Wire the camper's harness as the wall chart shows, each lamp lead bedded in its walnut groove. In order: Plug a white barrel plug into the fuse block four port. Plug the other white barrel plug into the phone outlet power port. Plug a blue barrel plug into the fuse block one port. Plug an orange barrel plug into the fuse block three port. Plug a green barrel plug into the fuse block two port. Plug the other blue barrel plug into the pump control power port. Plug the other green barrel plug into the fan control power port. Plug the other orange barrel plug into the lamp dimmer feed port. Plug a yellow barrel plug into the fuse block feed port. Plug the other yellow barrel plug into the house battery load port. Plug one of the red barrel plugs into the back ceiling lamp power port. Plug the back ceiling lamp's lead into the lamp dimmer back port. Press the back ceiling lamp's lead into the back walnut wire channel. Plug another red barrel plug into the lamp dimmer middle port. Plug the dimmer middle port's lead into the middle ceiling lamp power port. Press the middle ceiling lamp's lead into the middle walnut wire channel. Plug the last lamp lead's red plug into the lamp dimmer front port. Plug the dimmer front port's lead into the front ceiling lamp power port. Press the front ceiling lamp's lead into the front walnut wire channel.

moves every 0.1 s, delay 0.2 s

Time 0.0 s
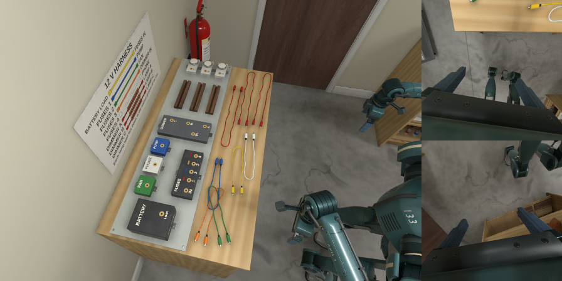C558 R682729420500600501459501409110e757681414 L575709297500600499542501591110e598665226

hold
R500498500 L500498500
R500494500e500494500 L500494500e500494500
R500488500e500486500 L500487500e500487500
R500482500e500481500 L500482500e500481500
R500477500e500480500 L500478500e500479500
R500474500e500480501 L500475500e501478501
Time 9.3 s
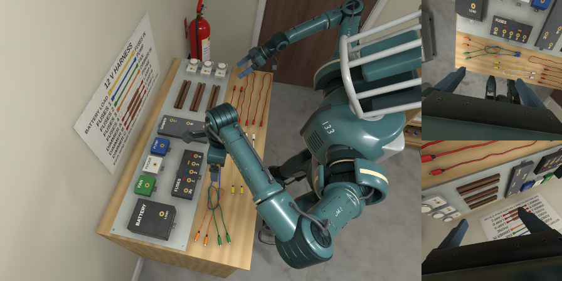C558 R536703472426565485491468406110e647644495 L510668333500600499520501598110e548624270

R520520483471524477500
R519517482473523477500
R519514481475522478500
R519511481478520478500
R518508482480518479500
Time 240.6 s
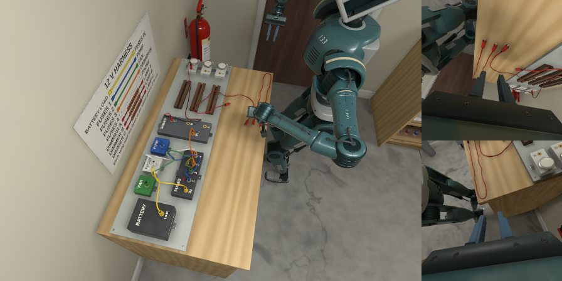C558 R587721555481579442405499530026e669659606 L558721421508579561401500513026e612667343

B500536500
B500534499
B500532499
B499530500
B499527500
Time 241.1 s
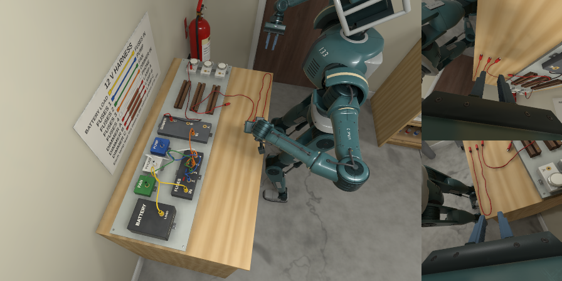C558 R583721536481579442405499531026e665659587 L554721403508579561401500513026e608667324

B500523500
B500518500
B500514500
B500508500
hold
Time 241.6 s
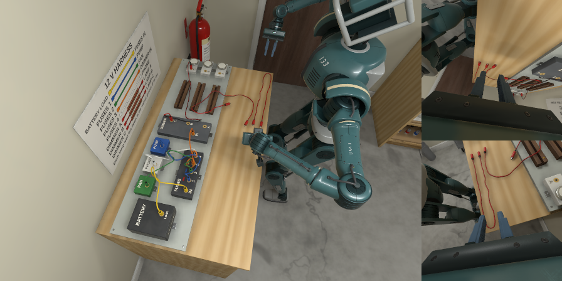C558 R581721523481579442405499531026e662659573 L551721390508579561401500513026e605667310

hold
hold
hold
hold
L490500507498498501492
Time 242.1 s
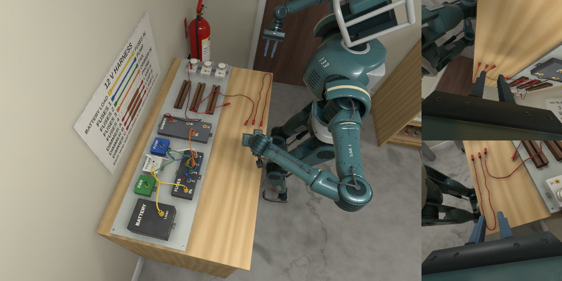C558 R580721522481579442405499531026e662659572 L551721389508579561401500513026e604667308

L478499516496496501500
L466499525493495502500
L457499530491493503500
L454499533490492503500
L453498534490492503500e444490532
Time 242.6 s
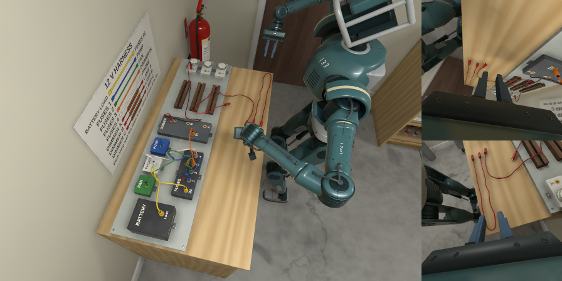C558 R580721522481579442405499531026e662659572 L540721397502584555400498507018e593665311

L452498534490492504500e448487536
L452498534490492504500e451488542
L452498534491492504500e455489547
L453498533491492504500e461489549
L454500532491492504500
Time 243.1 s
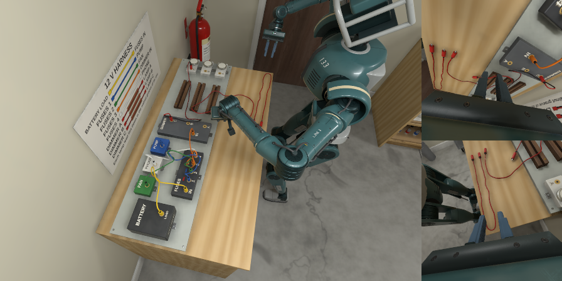C558 R580721522481579442405499531026e662659572 L514720415491592538400493493018e563660329

L454505532492493503500
L455513532493494502500
L456520531495496502500
L460529528497498502500
L464533525e490521551
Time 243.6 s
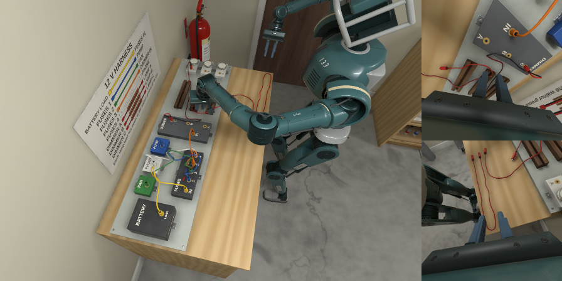C558 R580721522481579442405499531026e662659572 L489724433483596522402487483018e544658358

L472530520
L479522515
L489511506
L496504501
hold
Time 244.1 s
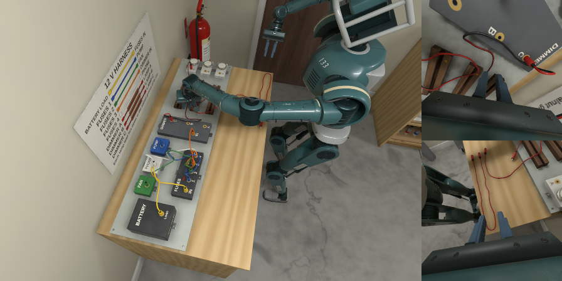C558 R580721522481579442405499531026e662659572 L473738444482596520403485482018e539669384

hold
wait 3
L500504500
L499509501
L498515502
L497520503
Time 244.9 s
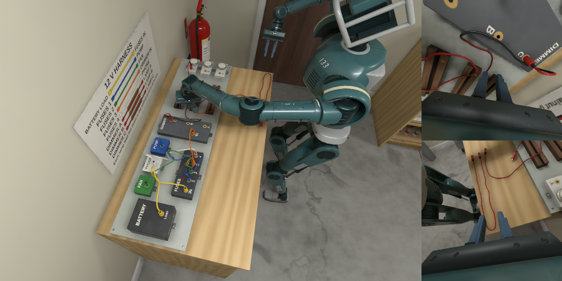C558 R580721522481579442405499531026e662659571 L473739444481596520403485482018e539670385

L497521503
L498520503
L498516502
L499512501
L499506501
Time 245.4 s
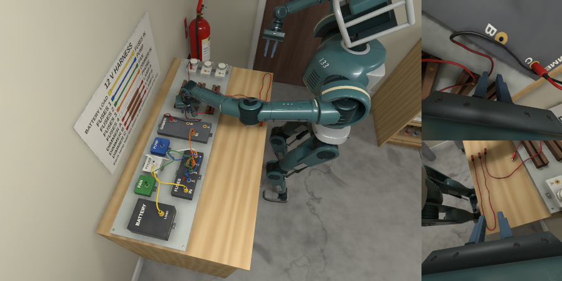C558 R580721522481579442405499531026e662659572 L472748446482596520403485482018e540677391

hold
L500501500
hold
hold
L500500500
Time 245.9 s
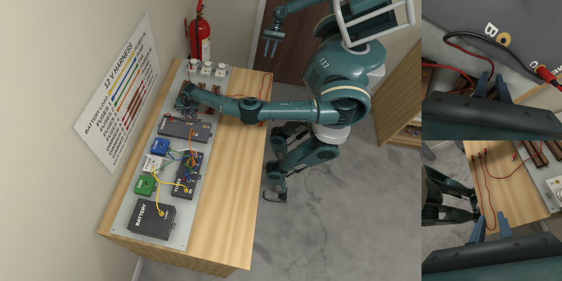C558 R580721522481579442405499531026e662659571 L471751446481596520403485482018e541679393

L500500500500499500482
hold
hold
hold
hold
hold
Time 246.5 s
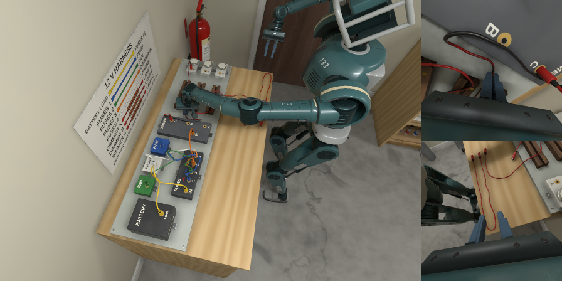C558 R580721522481579442405499531026e662659571 L471752446481596520403485481003e541679393

L500497500
L500486500
L500473501500501501500
L501459506499502503500e497471490
L502449511498502505500
L504448516497504508500
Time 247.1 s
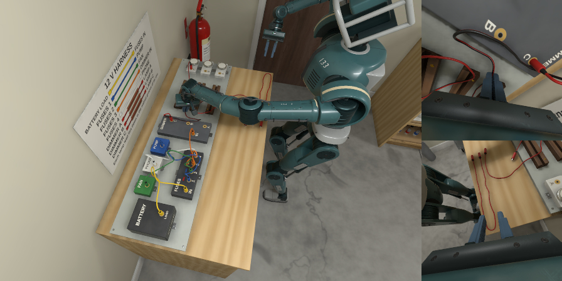C558 R580721522481579442405499531026e662659572 L471743446480596520403483482003e540675390

L505451520496505511500
L505455522496506512500
L505455524496506513500
L505455525495506513500e505471512
R498500499501500500514 L506454525495506513500e507469514
